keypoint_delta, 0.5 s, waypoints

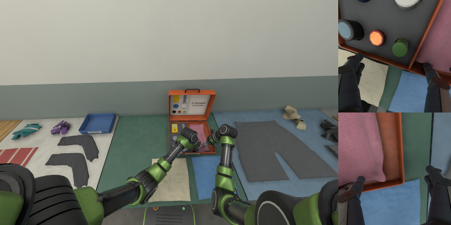R 318 794 370, 20 98 8, 98 -20 0, 126, tips 0 -75 145, 12 74 147, -12 74 146. L 140 814 337, -19 98 -9, 96 21 17, 126, tips 0 75 146, 12 -74 146, -12 -74 146. Base. Camera 852, 0 74 67, 100 0 0

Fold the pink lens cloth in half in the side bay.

R498518501t500500500i500499500m500500500 L501503499491500497501498500t500499501i500500500m500500500 B500500500
